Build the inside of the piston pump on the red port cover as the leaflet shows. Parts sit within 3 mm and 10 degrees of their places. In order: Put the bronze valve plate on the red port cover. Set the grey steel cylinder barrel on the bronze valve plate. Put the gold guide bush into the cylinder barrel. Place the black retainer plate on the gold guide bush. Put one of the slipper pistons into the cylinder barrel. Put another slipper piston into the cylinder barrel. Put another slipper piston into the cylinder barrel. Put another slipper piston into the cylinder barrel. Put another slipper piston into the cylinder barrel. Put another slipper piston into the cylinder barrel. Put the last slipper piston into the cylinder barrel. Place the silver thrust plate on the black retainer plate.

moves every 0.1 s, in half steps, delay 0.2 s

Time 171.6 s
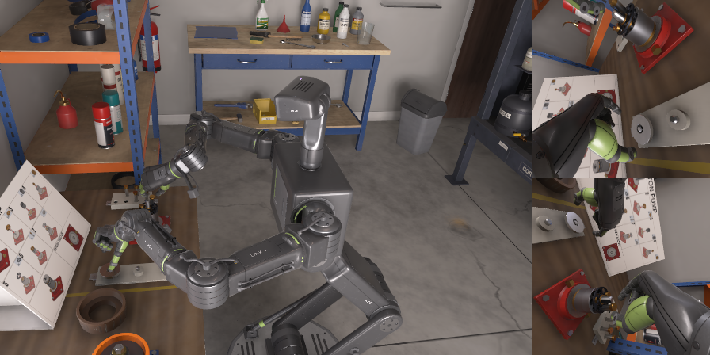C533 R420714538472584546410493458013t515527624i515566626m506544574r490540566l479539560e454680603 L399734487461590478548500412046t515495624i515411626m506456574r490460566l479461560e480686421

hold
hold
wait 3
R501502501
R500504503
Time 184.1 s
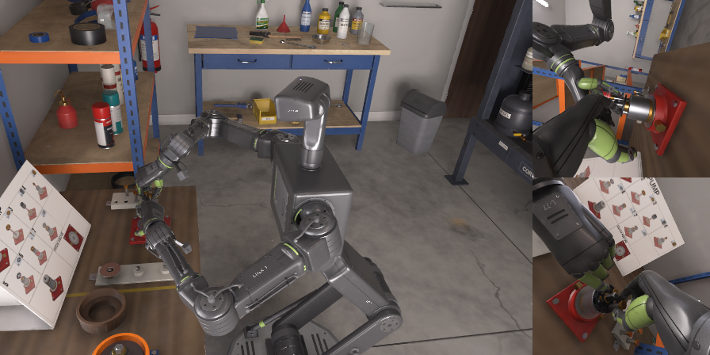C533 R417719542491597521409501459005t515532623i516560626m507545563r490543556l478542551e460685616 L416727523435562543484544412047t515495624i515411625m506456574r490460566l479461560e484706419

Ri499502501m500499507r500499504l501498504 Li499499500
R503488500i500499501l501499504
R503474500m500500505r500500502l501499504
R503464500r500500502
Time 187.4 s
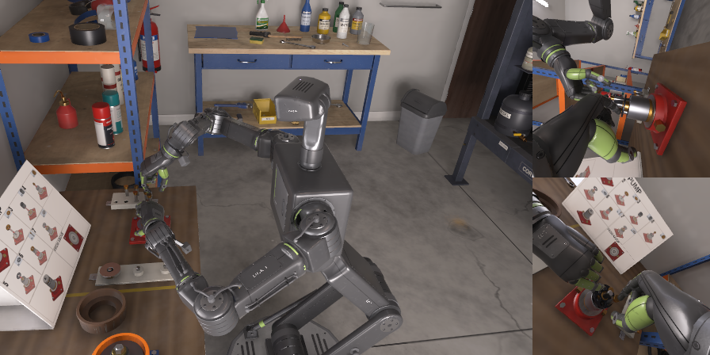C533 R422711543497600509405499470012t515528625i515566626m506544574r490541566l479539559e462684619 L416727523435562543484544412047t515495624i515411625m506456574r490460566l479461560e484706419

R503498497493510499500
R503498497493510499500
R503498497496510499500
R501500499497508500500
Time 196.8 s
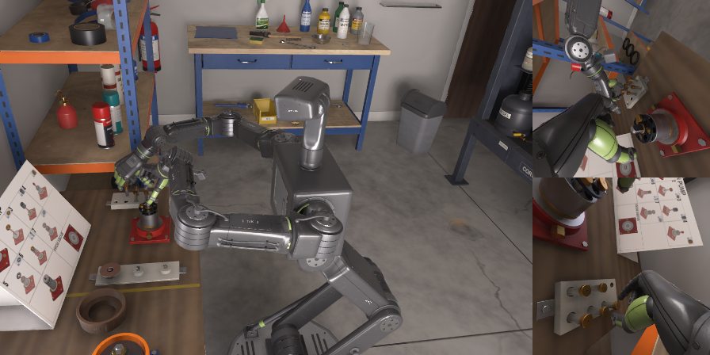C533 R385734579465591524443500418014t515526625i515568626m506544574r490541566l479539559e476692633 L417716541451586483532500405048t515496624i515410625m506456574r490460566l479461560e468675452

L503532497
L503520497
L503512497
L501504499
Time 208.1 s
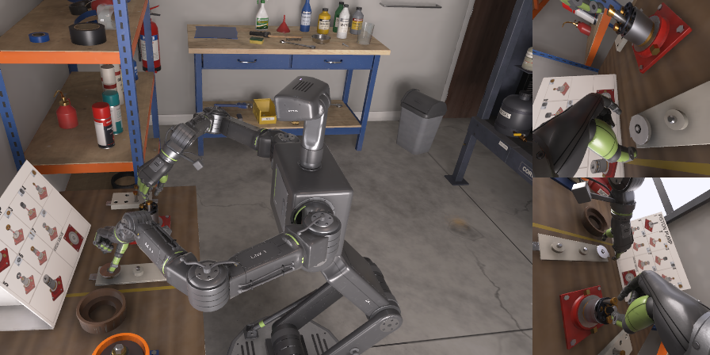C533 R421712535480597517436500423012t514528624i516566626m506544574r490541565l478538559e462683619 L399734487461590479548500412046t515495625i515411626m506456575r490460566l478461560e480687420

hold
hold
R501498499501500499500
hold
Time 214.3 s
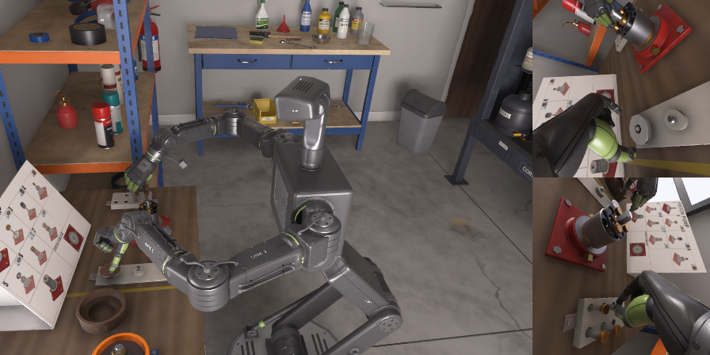C533 R397734571462591517458500409000t516541623i517555624m506544567r490540560l479540554e479692636 L399735487461590479548500412046t515495625i515411626m506456575r490460566l478461560e480687421

R501466499r500500497l501500497
R503448497m500500497r500500497l501501497
R504434496t500503499m500500497r500500497l501501498
R506420491t500496502i500502502m500500505r499500505l500500504
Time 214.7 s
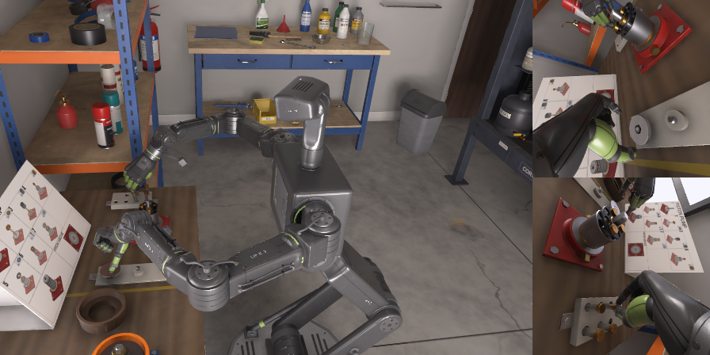C533 R396730571462591517458500409000t515541622i517554623m506544570r491540562l479539556e479690635 L399735487461590479548500412046t515495625i515411626m506456575r490460566l478461560e480687420

R510414484t500498501i499502501m500500505r499500505
R521418464t501504499i501496499m500500502r500501502l500500502e479472485
R533430440t500501500i500499500m500500501r500500501l500500501e474472478
R540446427t500498501i500503501m500500501r500500501l500500501e471478475
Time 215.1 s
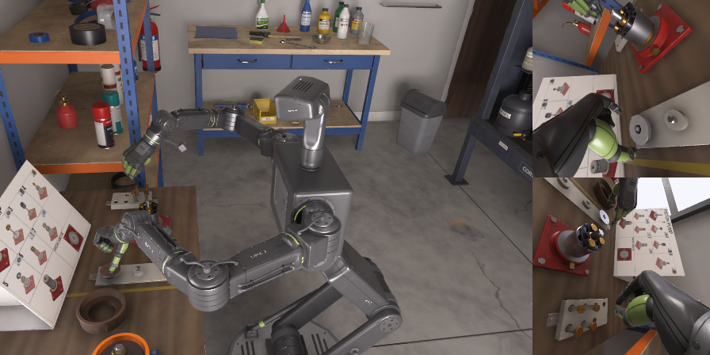C533 R398713568462591517458500409000t515539624i516556625m506544573r490540565l479539559e476685633 L399734487461590479548500412046t515495625i515411626m506456575r490460566l478461560e480687420

R528472452t500500501i499500500e480486480
R510492484t500498501i500501501
Rt500503499i500497499
Rt500498500i500500501
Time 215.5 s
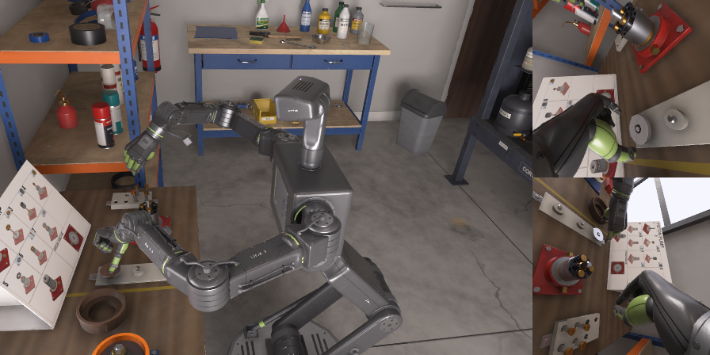C533 R404704557462591518458500409000t515540624i516556625m506544574r490540566l479539560e472682630 L399735487461590479548500412046t515495625i515411626m506456575r490460566l478461560e480688420

hold
hold
hold
hold
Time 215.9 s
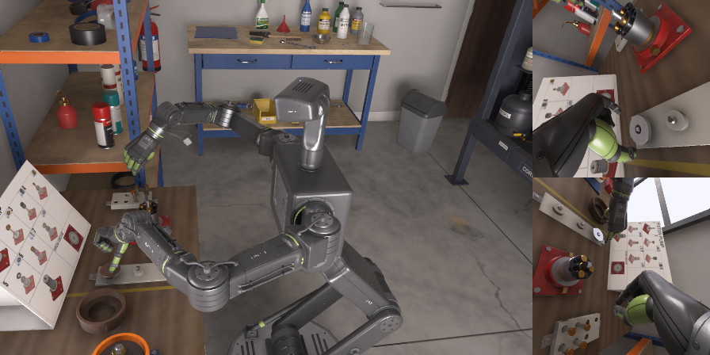C533 R404704557462591517458500409000t515538624i516556626m506544574r490540566l479539560e472682630 L399734487461590479548500412046t515495625i515411626m506456575r490460566l478461560e480688421

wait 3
R496516507499502496500t500493500i499507499
R488536519498504490500t500488500i499512499
R479554530500506486500
R474564536498508484500t500494500
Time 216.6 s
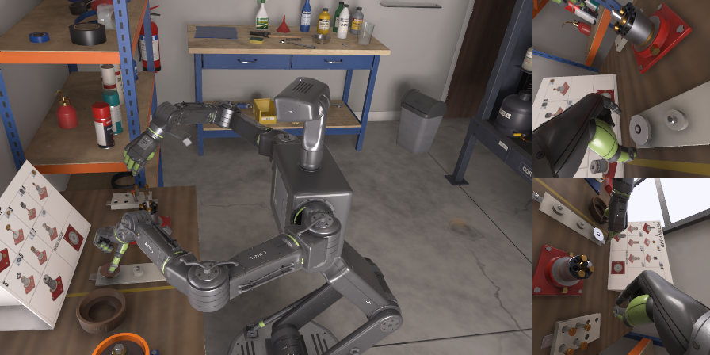C533 R403707559464592517457501409001t515535624i516558625m506544574r490540566l479539560e473683630 L399734487461590479548500412046t515495625i515411626m506456575r490460566l478461560e480688420

R472566540498508484500
R474560539498508484500
R479544530497506489500
R486530520498504493500
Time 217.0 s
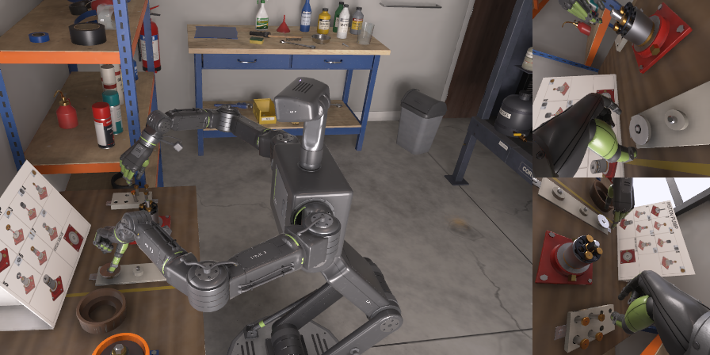C533 R397721567477596518453505412014t515527624i515567625m507544574r490540566l479539560e472688630 L399735487461590479548500412046t515495625i515411626m506456575r490460566l478461560e480688420

R495512511
R501502501
hold
hold
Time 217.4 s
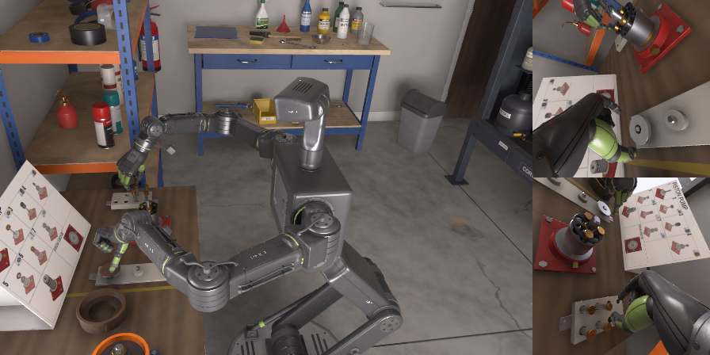C533 R394727571482597517451507413014t515526624i515567625m507544574r490540566l479539560e472689630 L399735487461590479548500412046t515495625i515411626m506456575r490460566l478461560e480688420

hold
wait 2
R500516500
R496532501
R499530501
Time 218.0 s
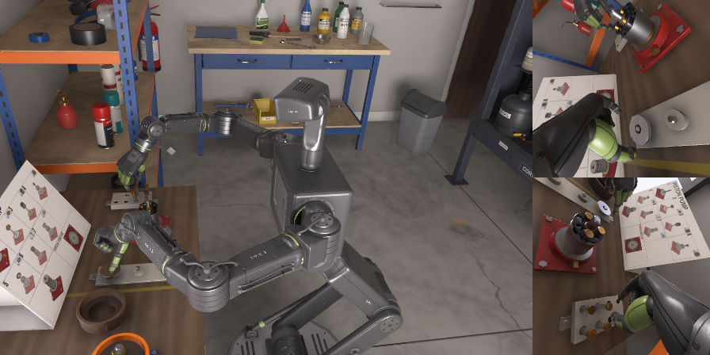C533 R394729571482597518451506413014t515526624i515567625m507544574r490540566l479539560e472690630 L399734487461590479548500412046t515495625i515411626m506456575r490460566l478461560e480688420

R504520499
R504510499
R504504499
hold
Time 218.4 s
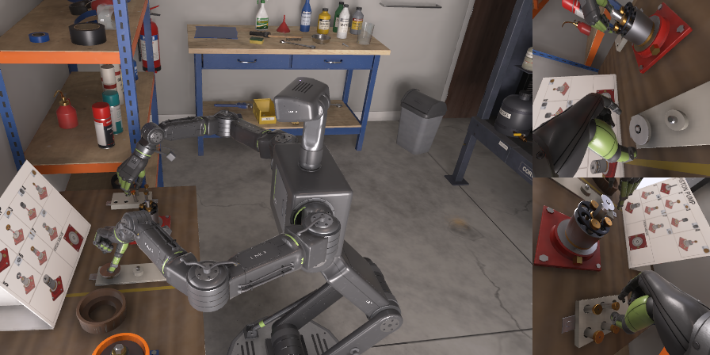C533 R394734571482597517451506413014t515526624i515567625m507544574r490540566l479539560e473692630 L399735487461590479548500412046t515495625i515411626m506456575r490460566l478461560e480688420

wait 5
Rt500505500i500497500
hold
Ri500497500
Rt500504500i500497500
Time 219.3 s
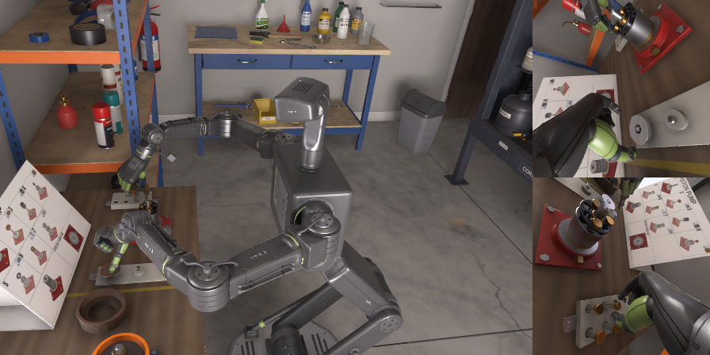C533 R394735571482597517451506413010t515530624i515565625m507544574r490540566l479539560e473692630 L399735487461590479548500412046t515495625i515411626m506456575r490460566l478461560e480688420

Ri500497500
Rt500503500i500497500
Rt500504500i500496500
Rt500502499i500498499
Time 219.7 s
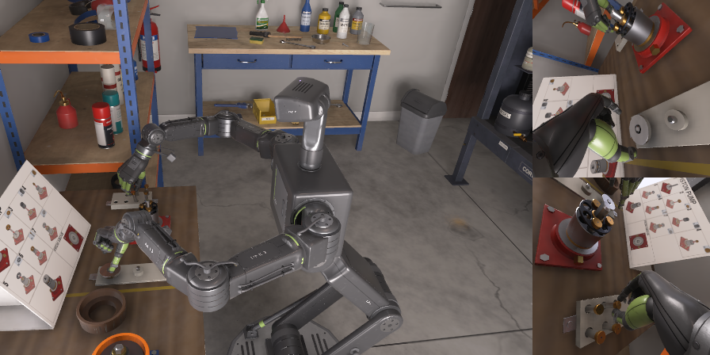C533 R394735571482597517451506413005t515533624i515563625m507544574r490540566l479539560e473692630 L399735487461590479548500412046t515495625i515411626m506456575r490460566l478461560e480688420

Rt501508497i501492497m500500498r500500498l500500498
Rt501514495i502486495m500500497r500500497l501500497
Rt501516494i502485495
Rt501515495m500500497r500500497l501501497
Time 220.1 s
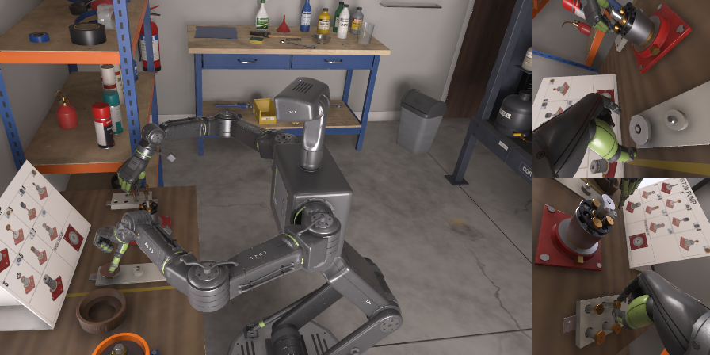C533 R394735571482597517451506413003t515535624i516561625m507544573r490540564l479539558e473692630 L399735487461590479548500412046t515495625i515411626m506456575r490460566l478461560e480688420

Rm500500497r500500497
Rm500500497l500500498
Rm500500497r500500497l500500498
R501494499
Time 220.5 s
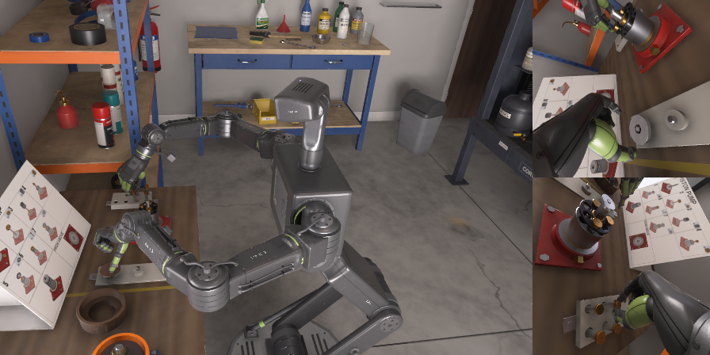C533 R394735571482597517451506413002t515535624i516561625m507544569r490540561l479540555e473692630 L399735487461590479548500412046t515495625i515411626m506456575r490460566l478461560e480688420

R500486497m500500497r500501497l500501498
R499480499
R499480499m500500497r500501498l500501498e493486496
R500478500e497490497
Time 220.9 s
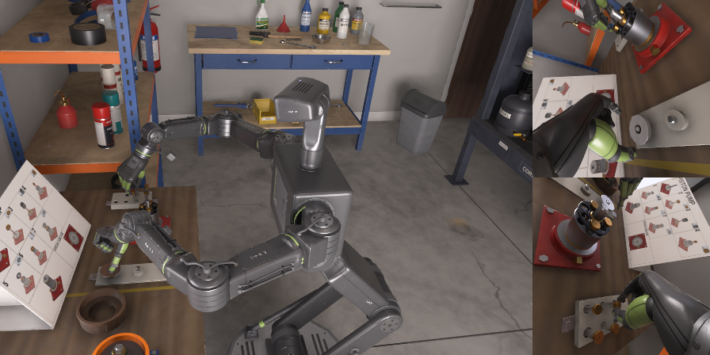C533 R393733571482597517451506413002t515535624i516561625m507544566r490541558l478541553e472691630 L399735487461590479548500412046t515495625i515411626m506456575r490460566l478461560e480688420

R500474500m500501498r500501499e497494497
R501470499e491488494
R503464497
R504440496m500500499r499501499l500501499
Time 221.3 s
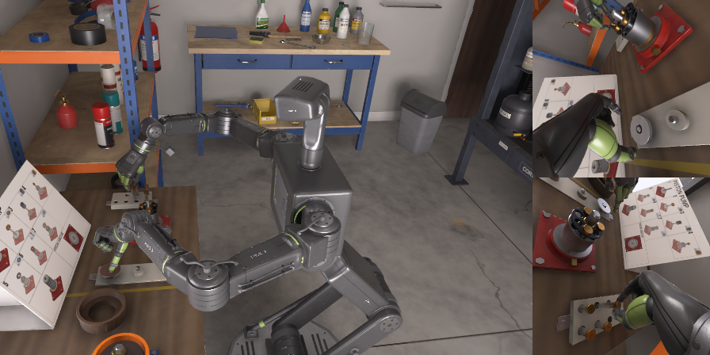C533 R393728572482597518451507413003t515535624i516561625m507545564r490542557l478541552e472689629 L399735487461590479548500412046t515495625i515411626m506456575r490460566l478461560e480688420

R507422490
R517418474501500504500
R532420450502500510500
R546434430503500514500
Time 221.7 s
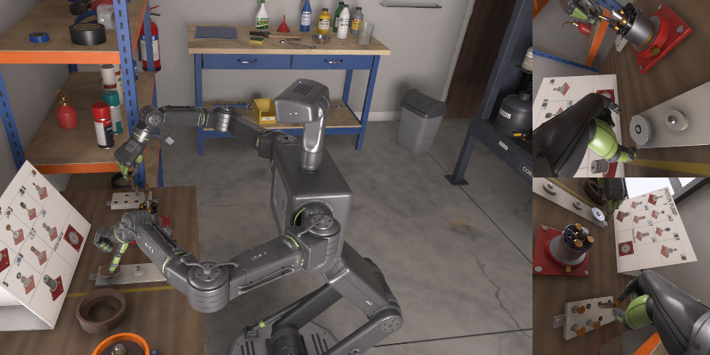C533 R394713569481596518451506413003t515535624i516561625m507545563r490542556l478542551e470684628 L399734487461590479548500412046t515495625i515411626m506456575r490460566l478461560e480688420

R554448419503500514500
R557466416503500514500e484478482
R557484416504500513500
R548494424503498511500
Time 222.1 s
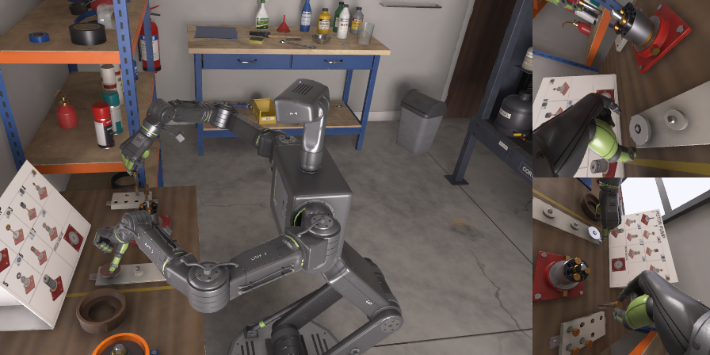C533 R405702553470593520450503413003t515535624i516561625m507545563r490542556l478542551e468680625 L399734487461590479548500412046t515495625i515411626m506456575r490460566l478461560e480688420

R536500443502498507500
R525498466500500503500
R514498486
R503498497499500501500
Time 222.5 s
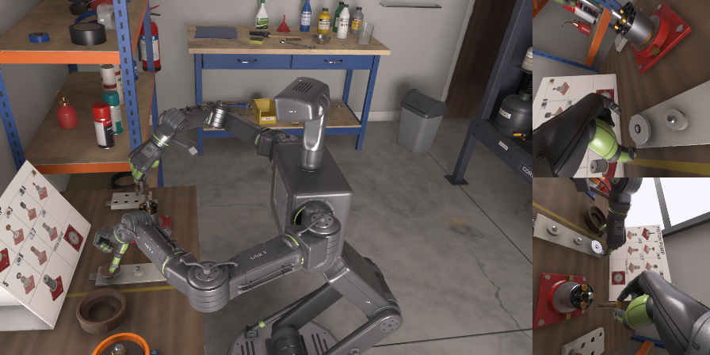C533 R413701540465591521451501413003t515535624i516561625m507545563r490542556l478542551e464678620 L399735487461590479548500412046t515495625i515411626m506456575r490460566l478461560e480688421

hold
hold
hold
hold
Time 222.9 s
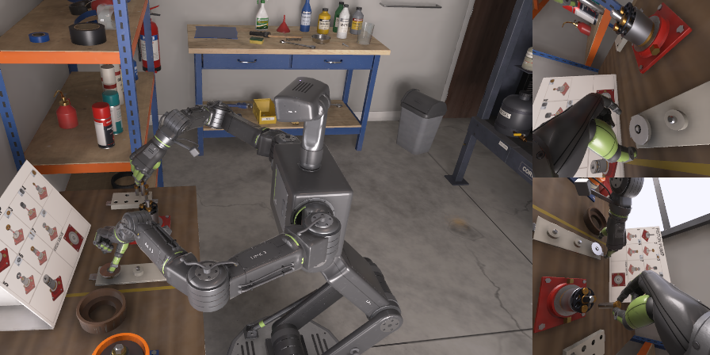C533 R413701540464591521451501413003t515535624i516561625m507545563r490542556l478542551e464678620 L399735487461590479548500412046t515495625i515411626m506456575r490460566l478461560e480688420

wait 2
R504516501497500500500
R504532504494500500500
R503534506494500500500
R503528503494500500500
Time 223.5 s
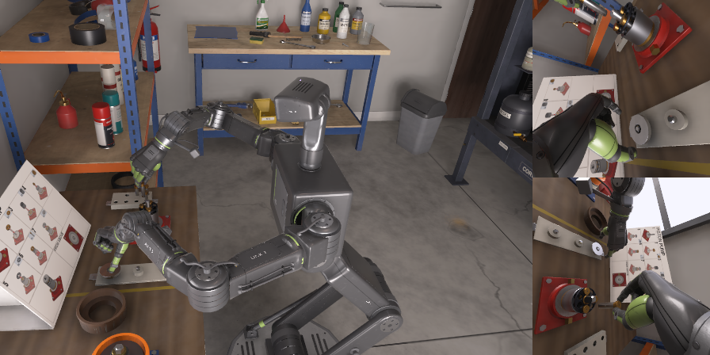C533 R413705540465592519451499413003t515535624i516561625m507545563r490542556l478542551e465680622 L399735487461590479548500412046t515495625i515411626m506456575r490460566l478461560e480688420

R504522501
R504518499
R503518497
R501518499
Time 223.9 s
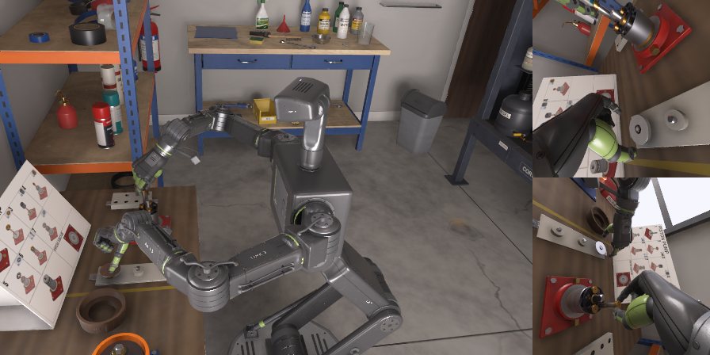C533 R413711541465592516451496413003t515535624i516561625m507545563r490542556l478542551e467684624 L399735487461590479548500412046t515495625i515411626m506456575r490460566l478461560e480688420

R503518500
R503522500
R503518500
R501512501
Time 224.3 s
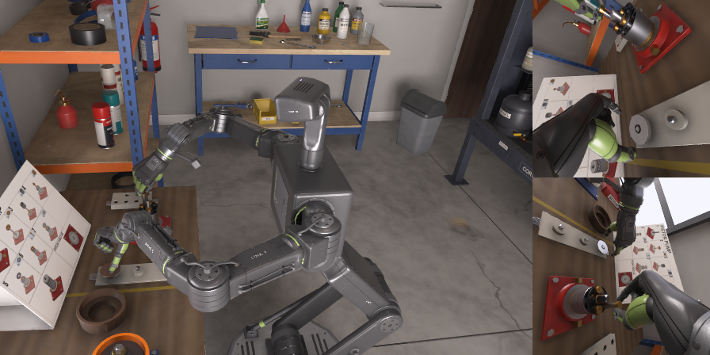C533 R414714541464592516451496413002t514535623i516561625m507545563r490542556l478542551e467685625 L399734487461590479548500412046t515495625i515411626m506456575r490460566l478461560e480688421

R501508501t504514495r500501500
hold
hold
Rt503510497i502489497
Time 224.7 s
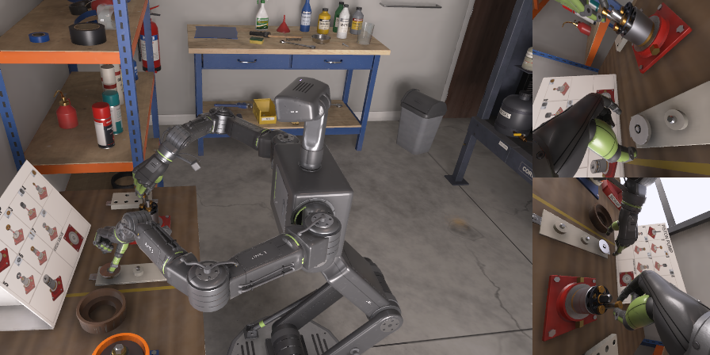C533 R413715541464592516451496413002t514535623i516561625m507545563r490543556l478542551e467686625 L399735487461590479548500412046t515495625i515411626m506456575r490460566l478461560e480688421

Rt501504499i501496499
Rt500499500i500501500
Rt500497500i500503500
hold
Rt500498500
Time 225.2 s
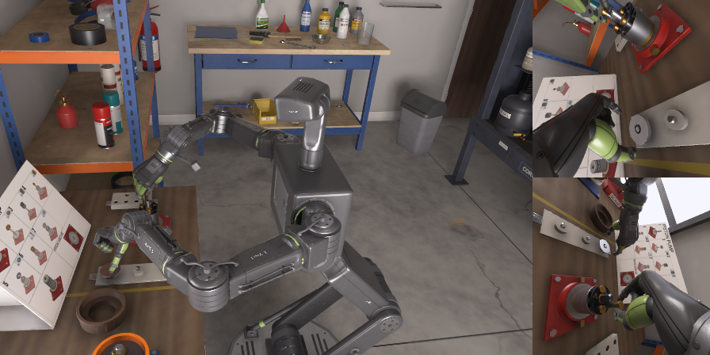C533 R413716541465592516451497413005t513534623i516563625m507545563r490543556l478542551e467686625 L399735487461590479548500412046t515495625i515411626m506456575r490460566l478461560e480688421

R503494497t501497500m500499503r500498502l500499502
R503476497t501496501m500499506r500499503l500499503e497484497 Le499498501
R503458500500500497500i499501500r500498507l501498506
R504468504496500490500t501497501l501499503
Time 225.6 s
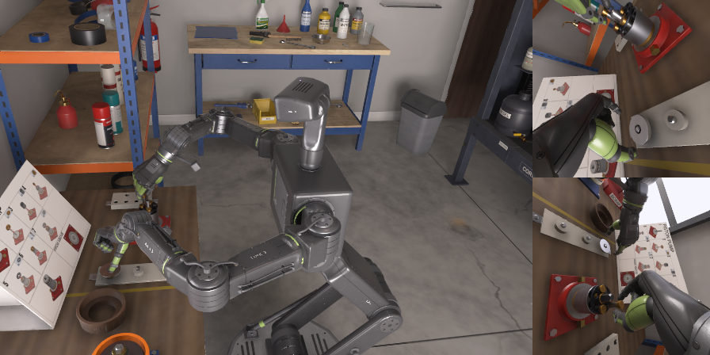C533 R413715541465592516451496413008t514531624i516565625m507544565r490542558l478541552e467684625 L399735487461590479548500412046t515495625i515411626m506456575r490460566l478461560e480687420

R504486507493500485500m499500502r500499503l501498504
R503496508493500482500m499500502r500500502l501499503
R503496508493500482500r500500502
R503498508491500483500m500500502r500500502
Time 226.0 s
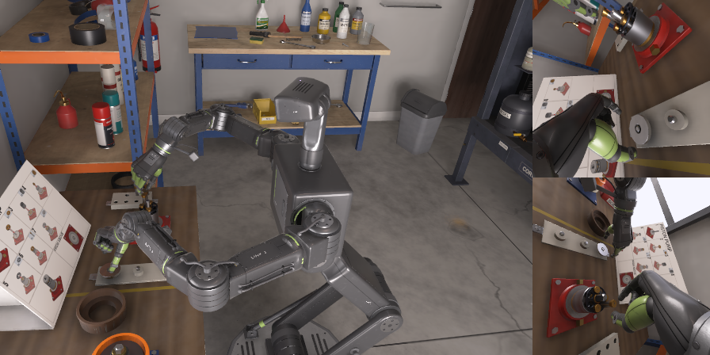C533 R414711542475596512450498413011t515528624i515566625m506544569r490541563l479539557e467683625 L399734487461590479548500412046t515495625i515411626m506456575r490460566l478461560e480687420

R504498510491500483500m500500502r500500502l500500501
R504496507494500483500m500500502l500500501
R503496506496500485500m500500502
R503498503496498490500m500500502
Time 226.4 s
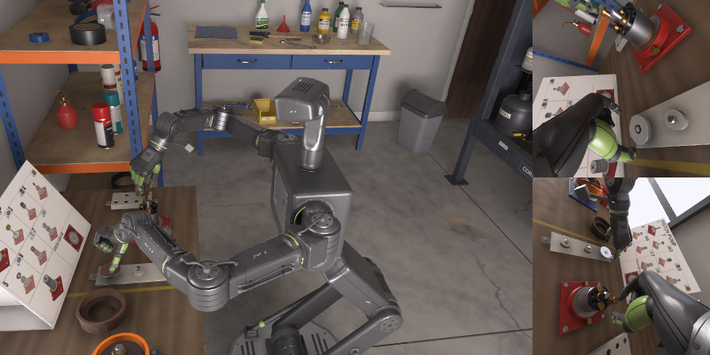C533 R415710544488599507450500413012t515528624i515566625m506543571r490541566l479539559e468683626 L399734487461590479548500412046t515495625i515411626m506456575r490460566l478461560e480687420

R504498501497500494500m500500502
R504498501499500496500m500500502
hold
hold
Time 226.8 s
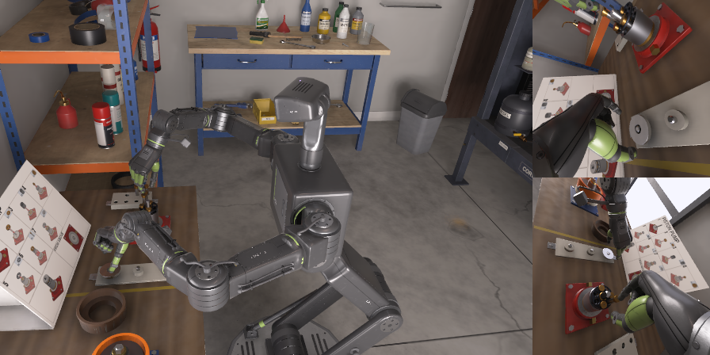C533 R415711545494600504451501413011t515528624i515566625m506543573r490541566l479539559e468684626 L399735487461590479548500412046t515495625i515411626m506456575r490460566l478461560e480687420

hold
R501508499
R501520499
R503524500
R503532500i500501501
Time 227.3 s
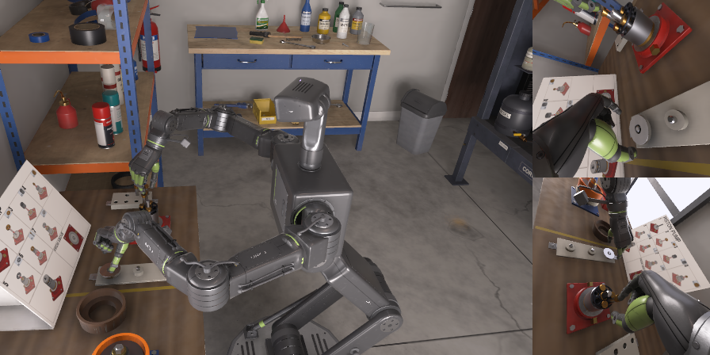C533 R415712545493600504451500413011t515528624i515565625m506543574r490541566l479539559e468684626 L399734487461590479548500412046t515495625i515411626m506456575r490460566l478461560e480687420

R501534501i500502501
R501534501
R501534501i500503501
R503532500
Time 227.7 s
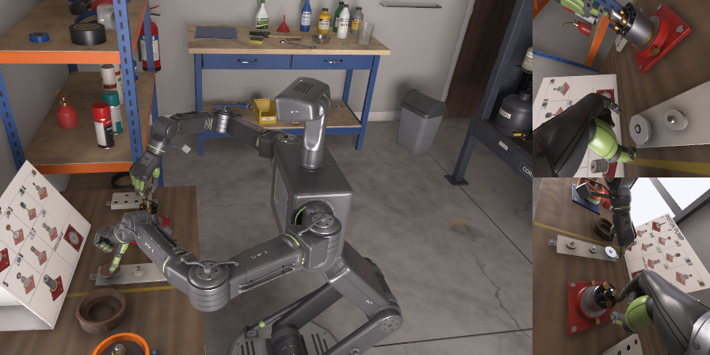C533 R415717545493600503451500413011t515528624i515564625m506543574r490541566l479539559e469687627 L399734487461590479548500412046t515495625i515411626m506456575r490460566l478461560e480687421

R504524501i499504501
hold
hold
Ri499505502
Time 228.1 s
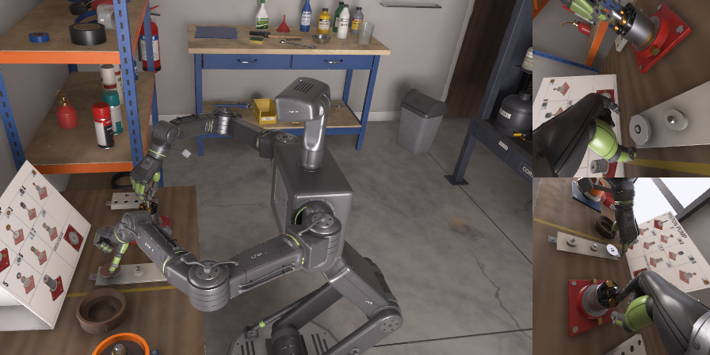C533 R415720545493600503451499413011t515528624i515564625m506543574r490541566l479539559e469688627 L399734487461590479548500412046t515495625i515411626m506456575r490460566l478461560e480687421

R503512500
R503498500i499506502
R501486499503498500500
R500484494504494504500i500505500
R501488490504492507500i500499499
